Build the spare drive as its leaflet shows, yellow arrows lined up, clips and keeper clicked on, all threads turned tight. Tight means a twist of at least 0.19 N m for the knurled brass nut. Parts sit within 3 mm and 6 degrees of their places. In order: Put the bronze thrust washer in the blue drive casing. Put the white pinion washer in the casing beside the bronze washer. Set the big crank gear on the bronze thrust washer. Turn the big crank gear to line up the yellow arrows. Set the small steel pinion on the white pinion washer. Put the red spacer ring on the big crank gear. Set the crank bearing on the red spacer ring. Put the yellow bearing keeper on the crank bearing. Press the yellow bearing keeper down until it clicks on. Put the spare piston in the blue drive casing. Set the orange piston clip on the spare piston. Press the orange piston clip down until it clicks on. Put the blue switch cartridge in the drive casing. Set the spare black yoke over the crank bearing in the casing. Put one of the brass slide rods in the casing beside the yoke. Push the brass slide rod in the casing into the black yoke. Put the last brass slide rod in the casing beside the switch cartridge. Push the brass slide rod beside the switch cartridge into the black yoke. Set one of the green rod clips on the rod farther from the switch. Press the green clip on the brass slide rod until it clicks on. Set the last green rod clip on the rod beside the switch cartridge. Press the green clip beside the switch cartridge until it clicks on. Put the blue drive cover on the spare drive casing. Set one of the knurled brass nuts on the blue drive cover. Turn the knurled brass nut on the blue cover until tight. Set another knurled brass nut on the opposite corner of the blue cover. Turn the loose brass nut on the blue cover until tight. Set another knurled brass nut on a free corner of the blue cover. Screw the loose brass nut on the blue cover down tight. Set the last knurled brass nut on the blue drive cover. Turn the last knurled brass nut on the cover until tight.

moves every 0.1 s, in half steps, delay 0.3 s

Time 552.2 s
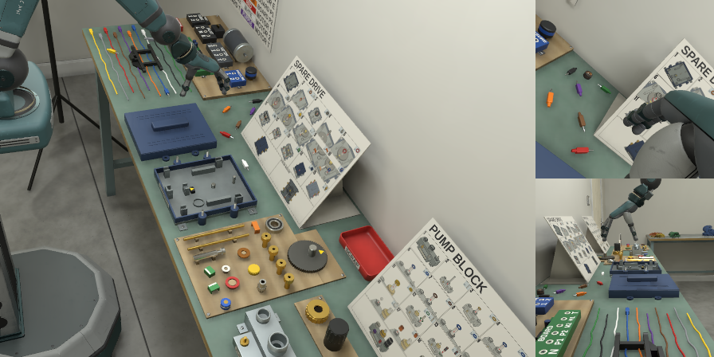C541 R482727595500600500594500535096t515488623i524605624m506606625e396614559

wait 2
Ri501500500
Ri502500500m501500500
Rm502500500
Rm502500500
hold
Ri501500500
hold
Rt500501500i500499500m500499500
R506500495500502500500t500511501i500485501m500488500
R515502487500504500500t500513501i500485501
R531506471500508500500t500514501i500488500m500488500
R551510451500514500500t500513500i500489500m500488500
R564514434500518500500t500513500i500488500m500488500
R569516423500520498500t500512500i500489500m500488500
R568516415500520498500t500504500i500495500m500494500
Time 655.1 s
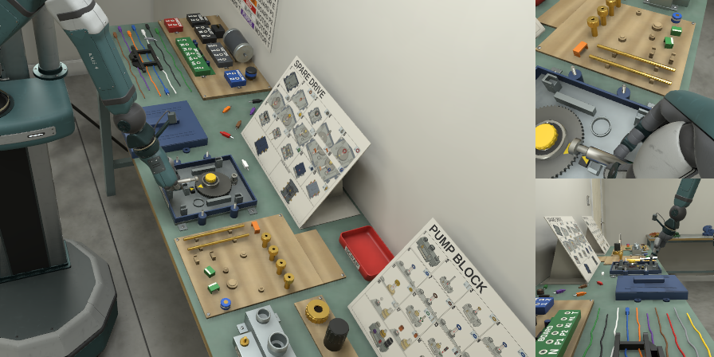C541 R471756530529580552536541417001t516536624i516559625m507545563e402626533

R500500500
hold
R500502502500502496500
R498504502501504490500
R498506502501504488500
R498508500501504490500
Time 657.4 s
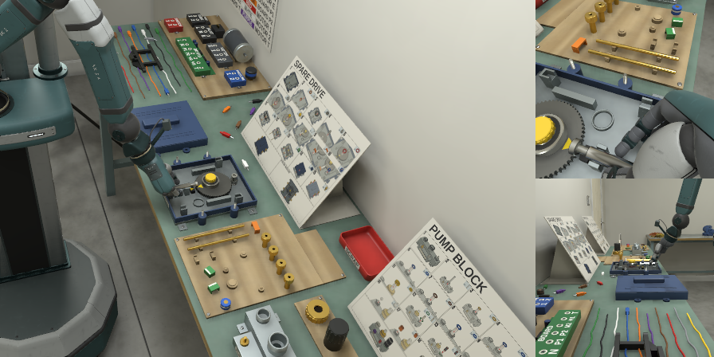C541 R471762531537577552537539416008t516531624i516564625m507545563e407630533

hold
Rm500501504
Rm499501503
hold
R498496496m500500502
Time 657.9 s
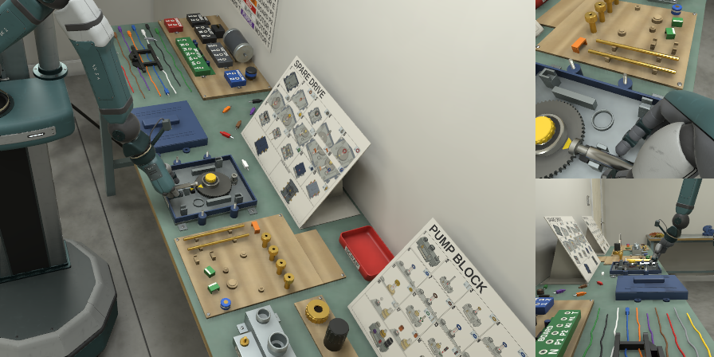C541 R471762531537577552537539416010t515529624i516565626m507543570e407630533

R493488493500502500500
R493474491m500500501
R495460492m500500501
R507456491494492501500
R523462488486480499500
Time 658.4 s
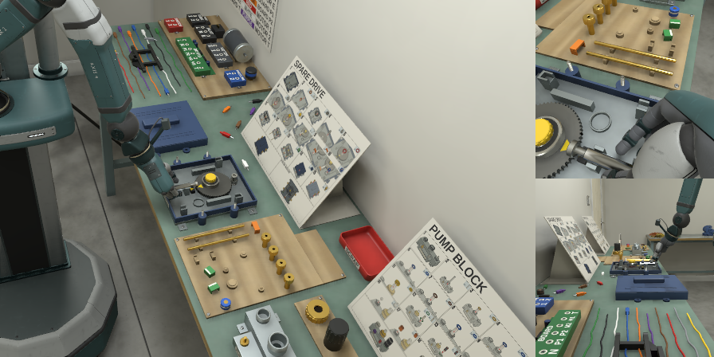C541 R471760530537577552536539415010t515529624i516565626m506544573e406629533

R545472484476466498500t500497500i500502500
R562480478468452499500
R576490475458442498500t500498500
R584496472452434499500i499501500
R590498471448430499500
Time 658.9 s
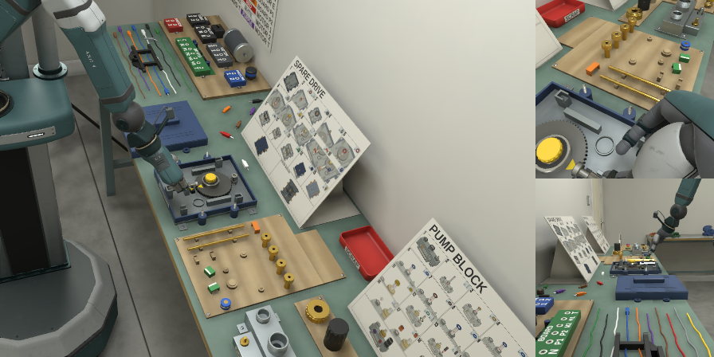C541 R477751526529583547551528419012t515527624i516566626m506544574e401624533

R590500471446430499500
R588500471443430497500
R584502474441430498500
R584504474440432498500
R582508474440434498500
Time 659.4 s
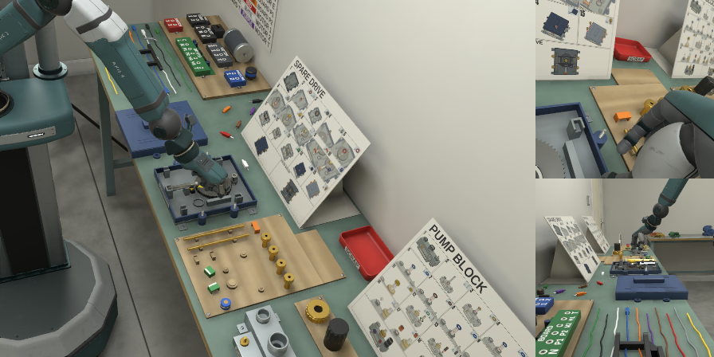C541 R498751518508598516590499457014t515526624i515567626m506544574e409632531

R578516476441438498500
R568526479446446499500
R551532483460460498500
R527532491478478498500
R510524497492492499500
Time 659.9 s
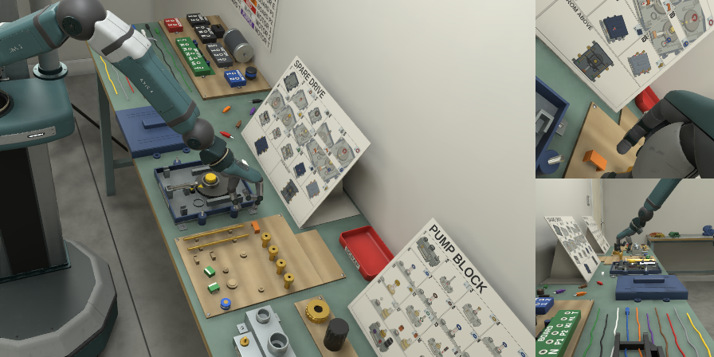C541 R519753509513594469598493518014t515526624i515567626m506544574e419644529

R500512500498498498500
hold
hold
hold
R500506500
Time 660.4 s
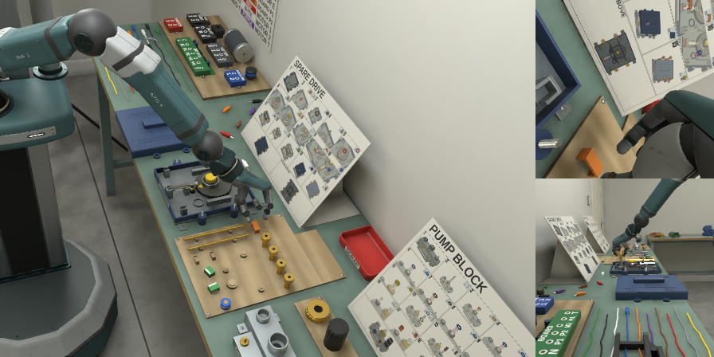C541 R525759507519589458594496533014t515526624i515567626m506544574e425653529

R498514500
R498524500
R498528500
R500526500
R500518500
R500510500
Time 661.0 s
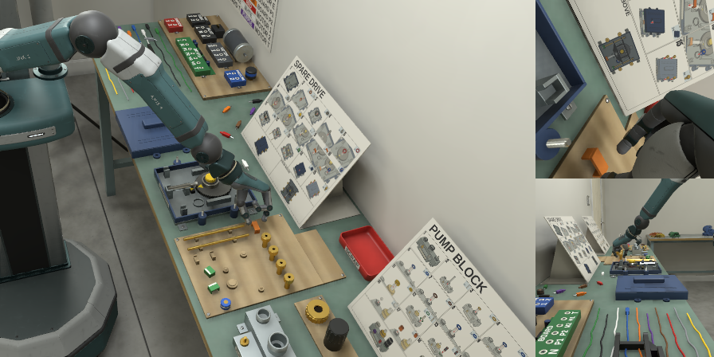C541 R524763507519589458594496533014t515526624i515567626m506544574e426655528

hold
hold
R498500500t500505500i500494500
hold
Ri501494500
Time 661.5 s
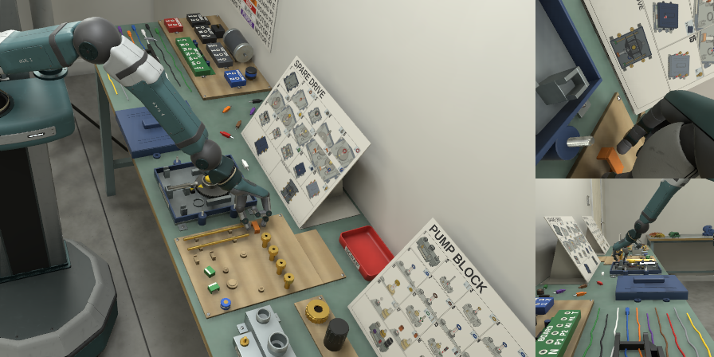C541 R525766507519589458594496533014t515526624i515567626m506544574e427657528

Rt500504500i501495500
hold
Rt500504500
Rt500502499i500496498
Rt500505498i501492497m500500498
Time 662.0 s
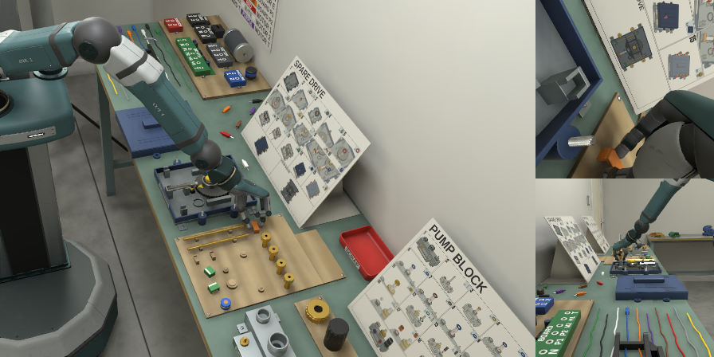C541 R525766507519589458594496533004t515532624i516559626m506544574e427657528

Rt501509497i502489496m500500497
Rt501510497m500500497
Ri501491497m500500497
Rm500500497
Rm500500497
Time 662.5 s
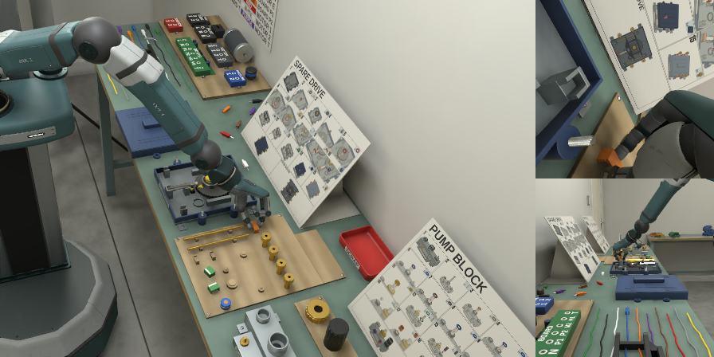C541 R525766507519589458594496533002t515533624i516557625m506544571e427657528

R500498500m500500497
R500486500
R496472500m500500497
R482452506500498500500
R463438514m500500497
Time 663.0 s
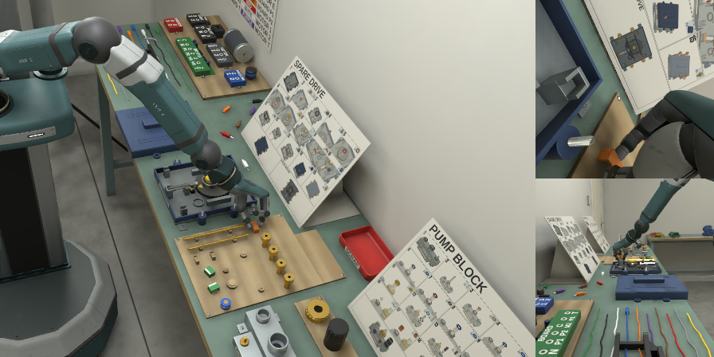C541 R525765507519589458594496533002t515533624i516557625m507544567e426656528

R434446524500498500500
R411464533
R399478538500498502500
R395488540500496502500
R393496540
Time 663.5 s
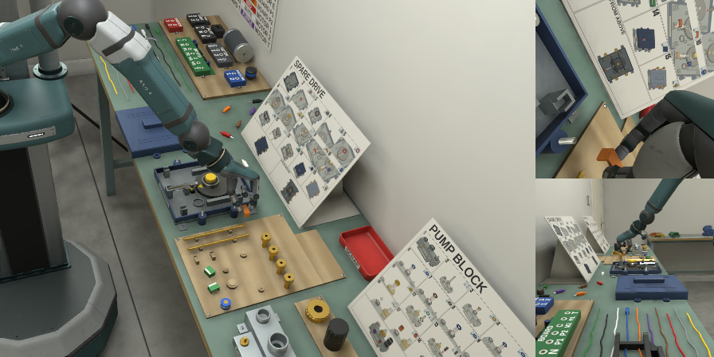C541 R512753512520589458594495534002t515533624i516557625m507545564e417641531

R395500538502496500500
R395504538502496502500
R395506540502496502500
R401510538502496502500
R413514533500496502500
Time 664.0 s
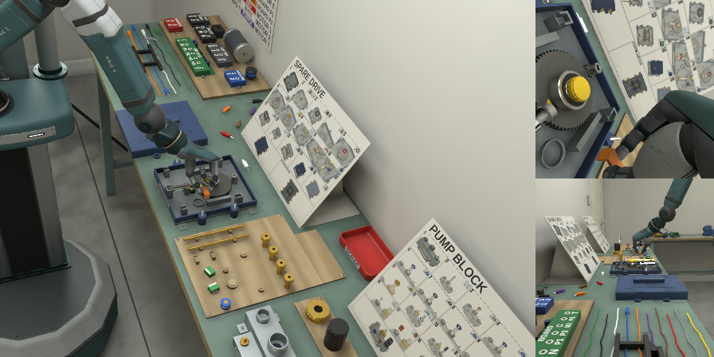C541 R488751521522589459593495537002t515533624i516557625m507544564e407629535

R440518522500496502500
R467518513
R486514505
hold
hold
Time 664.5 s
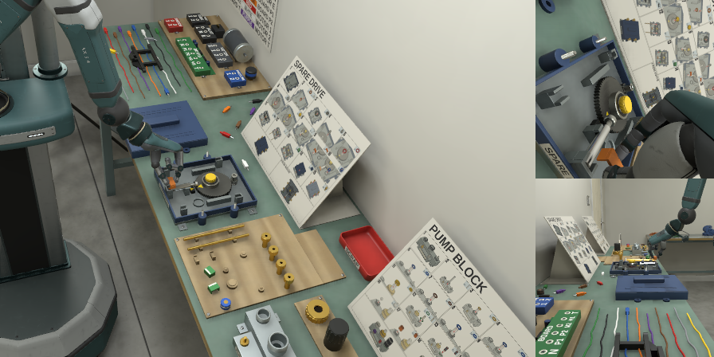C541 R466755530522589460591495541002t515533624i516557625m507544564e401624538

hold
R502502500503502506500
R504504502505504512500
R504506502503502512500
R502508502
R502510500500500502500
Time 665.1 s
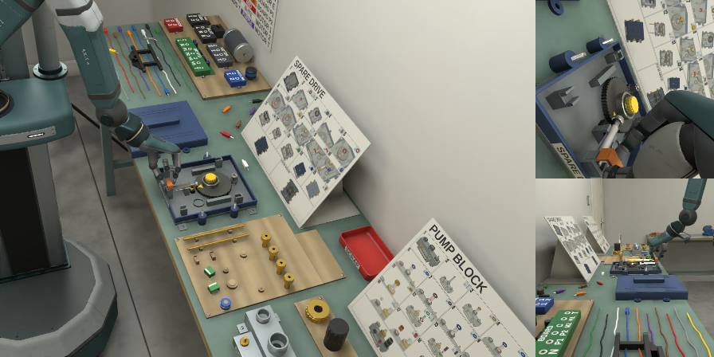C541 R466756530521590461591497540002t515533624i516557625m507544564e402624538

R500510500
R500506500
hold
hold
Ri501492498m500501499
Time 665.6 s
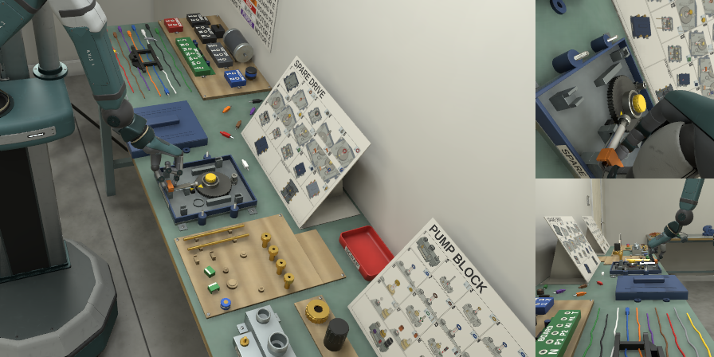C541 R466758530515591462592501539002t515533624i516557625m507544564e403625538

Rt500504499i500496499
Rt500499500i500500499m500499500
Rt500497500i500502500m500499501
Rt500496500i499504500
hold
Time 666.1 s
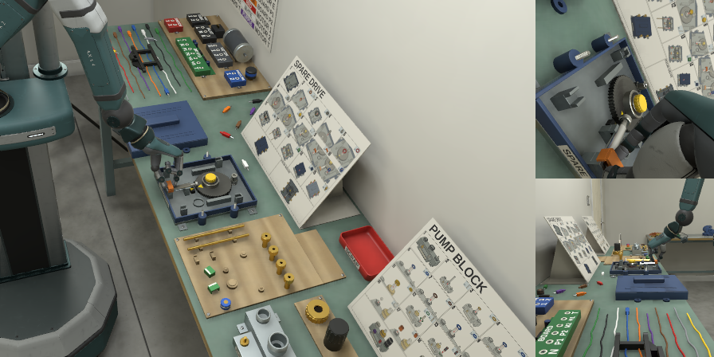C541 R466758530515591462592501539003t515533624i516558625m507545563e403625538

Rt500499500
Rt500501500i500501500
hold
hold
hold
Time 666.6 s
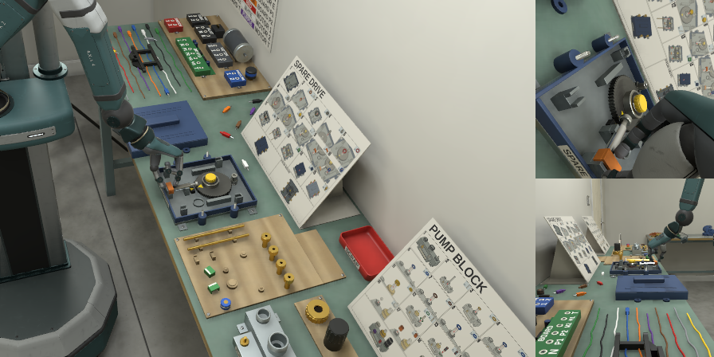C541 R466758530515591462592501539009t515529624i515561625m507544564e403625538

R500490500
R500480500502504502500i500501500
R498480498513516509500i500502500m500500502
R496486496524530518500t500499500i500503500m500500504
R493492495532542523500
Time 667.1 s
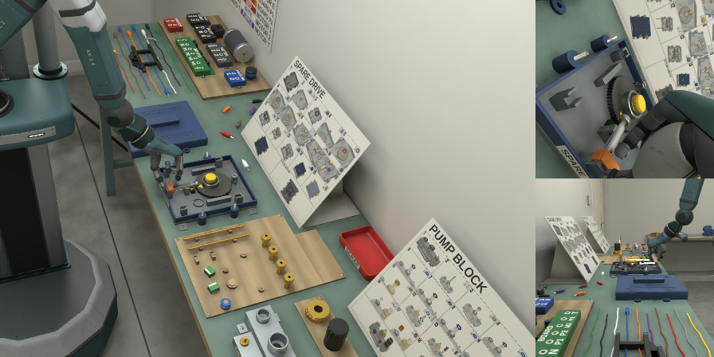C541 R467757530515591463592501539008t515530624i516562625m507544564e402625538

R493494493535552527500m500497505
R493496493533554527500m500498505
R493498495529550525500
R494502497520538520500
R496504496513526513500m499501502
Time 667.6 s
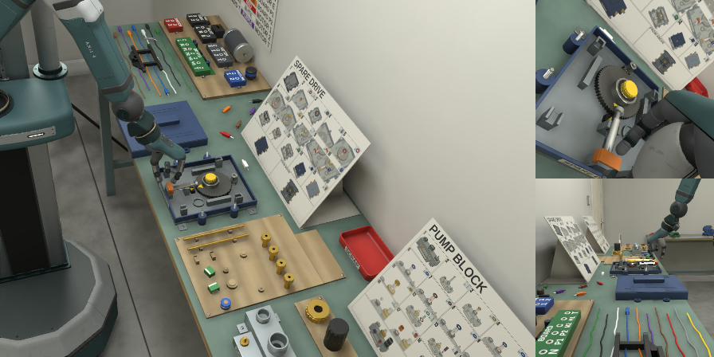C541 R464754530489598486599512508009t515529624i516565625m507542569e398622537

R498508496
R500514498502504502500
R500518500m500501501
R498518500i499501501m500501501
R496522500
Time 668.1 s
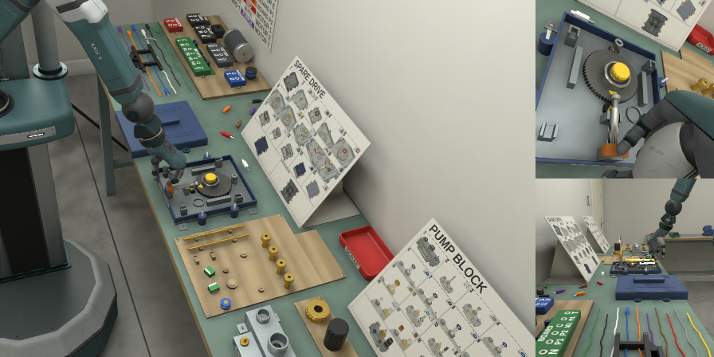C541 R463756530476597504596525485010t515529624i516565625m506543573e400623536

R494522501i499505502
R492522501i499507502
Ri499509503
Ri498511503
Ri498513503
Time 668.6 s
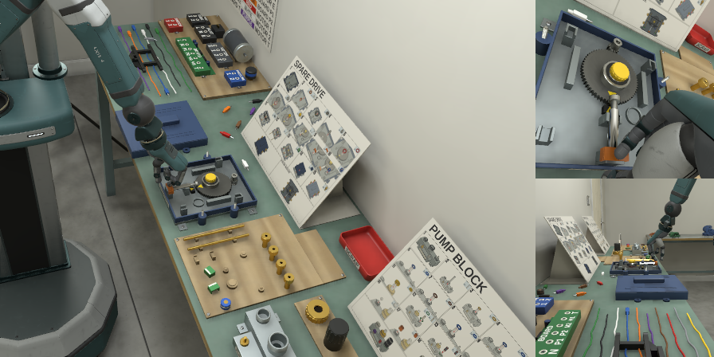C541 R464757530477597504596523485007t515529624i516559624m506544574e401624535

R490518501i498514503
R490510501i498515503
R492500501i498516503
R494490501i498515503
R498484500i498514503
R500486498
Ri501495499
Ri501490498
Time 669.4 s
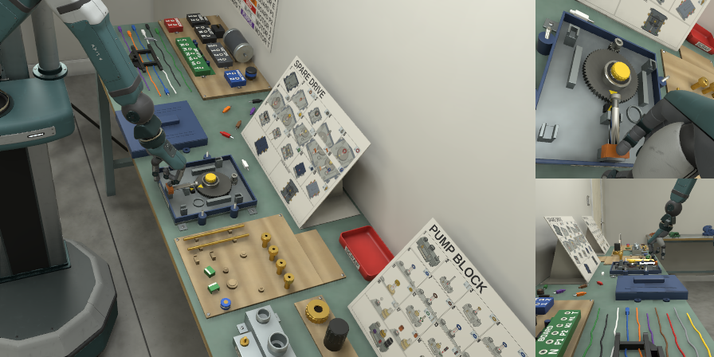C541 R463755530476597504596525485014t515529624i514572627m506544574e399623536

Ri501491498
Ri500495499
R502494496
R507488487500500498500
R519488464498502496500
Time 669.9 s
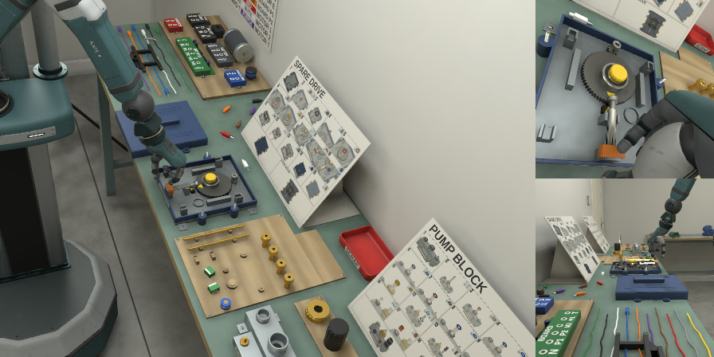C541 R463754530475597504596525485012t515529624i515568626m506544574e399622536

R532494439495504494500t500493500i500506500
R542500420493504493500
R548500411491504491500
R547500407491504491500
R549500405491504491500
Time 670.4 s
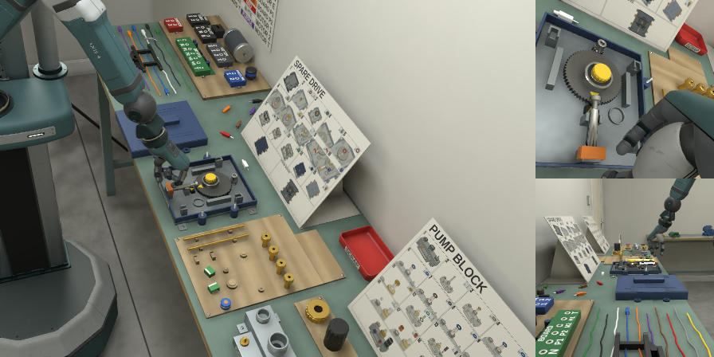C541 R466752523478597502596523483013t515527624i515567625m506544574e399623533

R549502405489502491500
R549502405489502491500
R547500407489500491500
R547500407489500491500
R549500407487500493500
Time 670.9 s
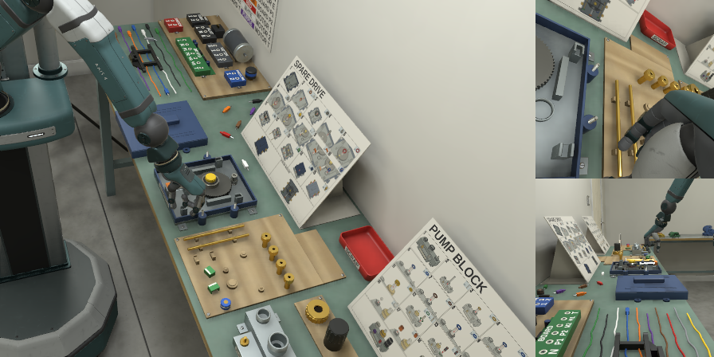C541 R480752499485599495597514479020t515522624i515571625m506544574e404629524

R549502407487500493500
R549502407487498493500
R547502407487498493500
R547506407487498493500
R548512411487498493500
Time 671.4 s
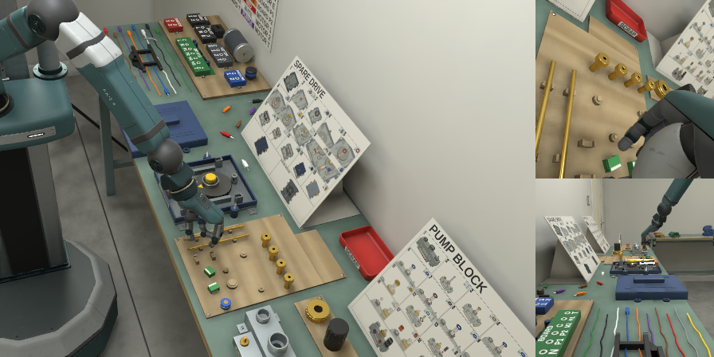C541 R494752473491598485597505478020t515522624i515571625m506544574e411641512

R544520419487498493500
R538526432487496495500
R522528456
R510524481
R504514496498500498500
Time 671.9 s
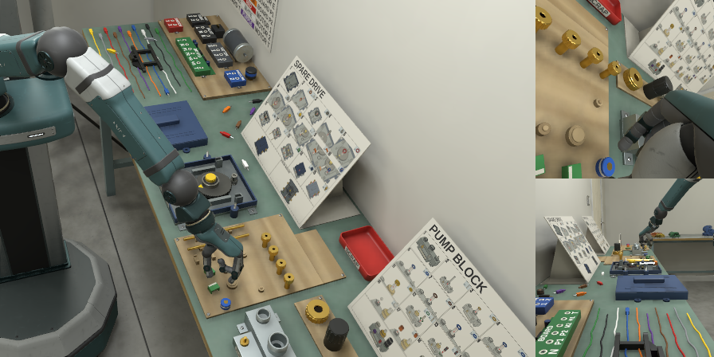C541 R506755452495597475598499479020t515522624i515571625m506544574e416654504

hold
hold
hold
hold
hold
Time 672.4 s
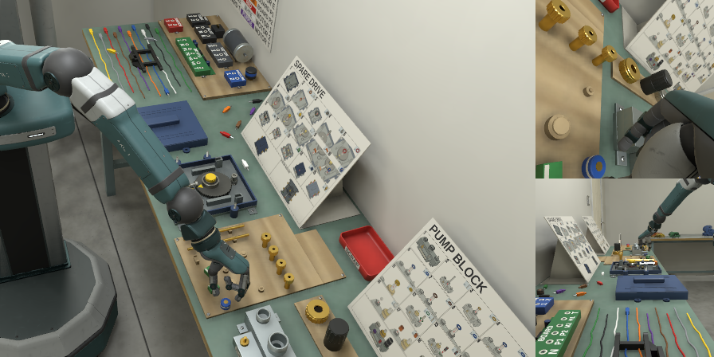C541 R509759446497596472598497480020t515522624i515571625m506544574e418661501

R498508500
R498516500
R498524500
R500528500
R500524500
R498520500
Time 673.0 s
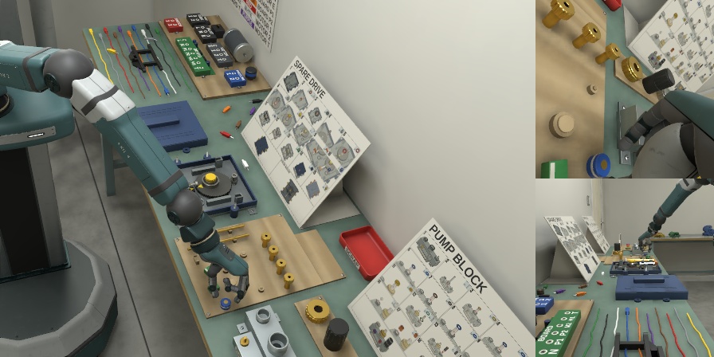C541 R509762446497596472598497480020t515522624i515571625m506544574e419663501

hold
hold
hold
R500500500t500504500i500495500
hold
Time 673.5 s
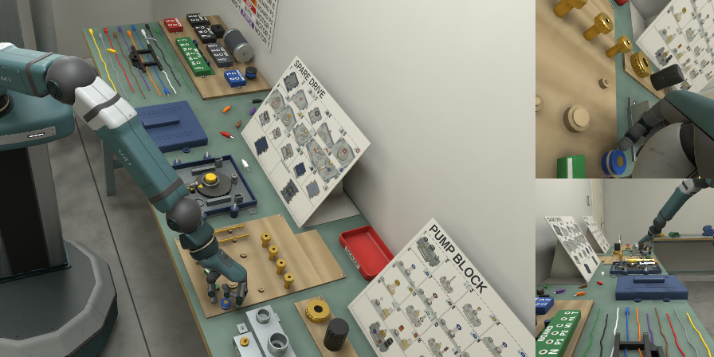C541 R508766446497596472598497480020t515522624i515571625m506544574e419665501

Rt500504500i500494500
Rt500504500i500495500
hold
Rt500503501
Rt500501500i500497499
Rt501504499i501493498m500500498
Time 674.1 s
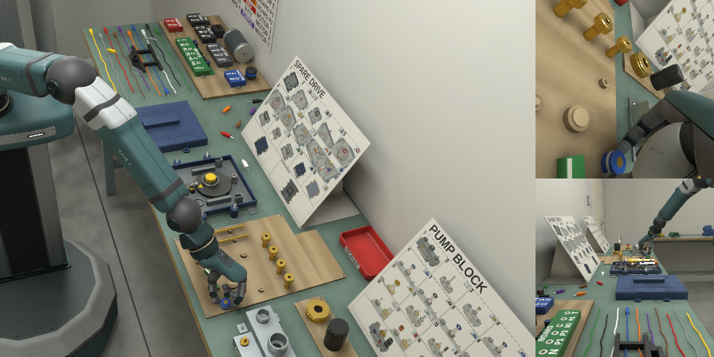C541 R508767446497596472598497480012t515527624i515565626m506544574e419665501

Rt501508497i502489497m500500497
Rt500509497i501490497m500500497
Rt500510497i501490497m500500497
Rm500500497
Rt501510498m500500497
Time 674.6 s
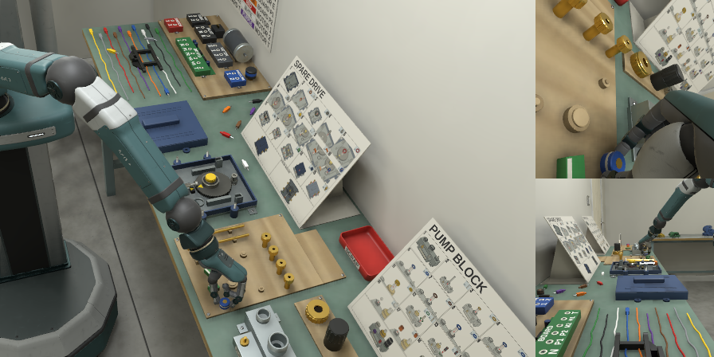C541 R508767446497596472598497480010t516528624i516562625m506544572e419665501

Rm500500497
hold
R500492500m500500497
R500480500
R497462510m500500497
R491444529500498500500
R485442554500494500500
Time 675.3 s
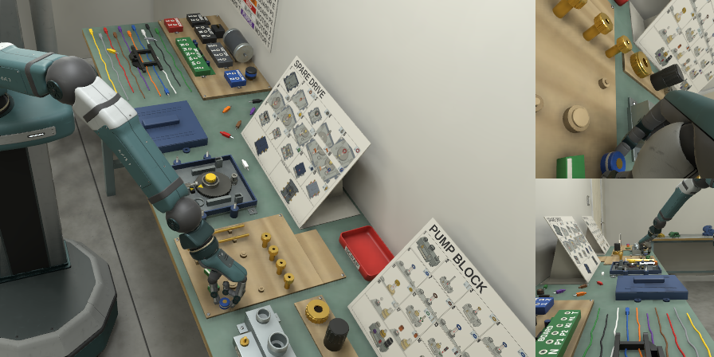C541 R508766446497596472598497480009t515528624i515562625m506544566e419664501

R476456581500490500500m500501499
R471474597500488502500
R470484605500486502500
R468492608500486502500
R468498610502486500500
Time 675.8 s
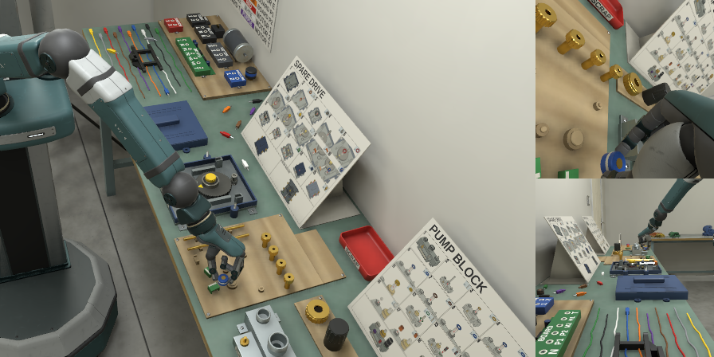C541 R506754456499596471599497484010t515528624i515562625m506544563e416651507

R468502610502486502500
R469502612502484502500
R469502612500482502500
R469502612500482500500
R470506609502482500500
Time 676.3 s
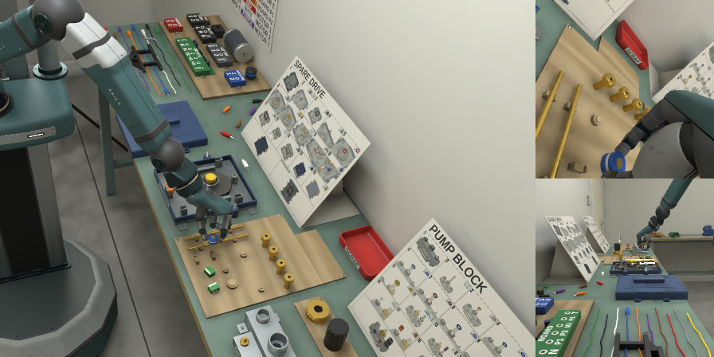C541 R497752486502596471600497498010t515528624i515562625m506545563e410636521

R470510609502482502500
R472522603500482502500
R477534591500484500500
R482542566500488500500
R491538535
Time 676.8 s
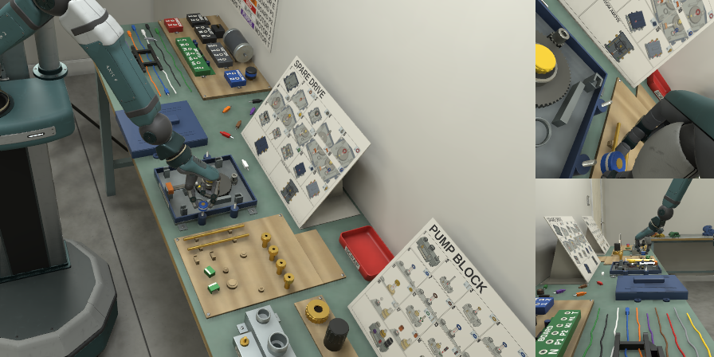C541 R489754511506596472599497513010t515528624i515562625m506545563e408631530

R497528514
R499512506502500500500
hold
hold
R500500500
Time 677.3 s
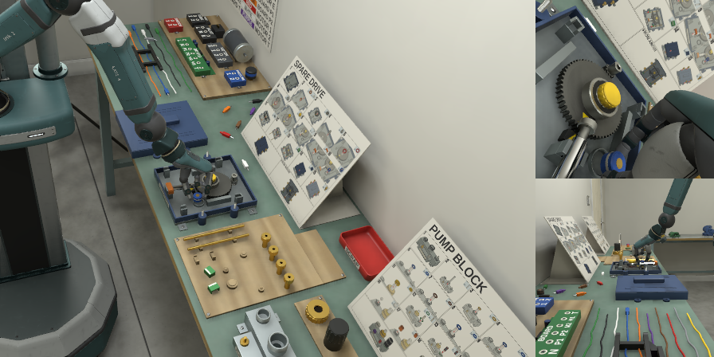C541 R486763525509596473598497522010t515528624i515562625m506545563e412634535

R502502500498498502500
R504504500498496502500
R504502500
R504500500
R502500500
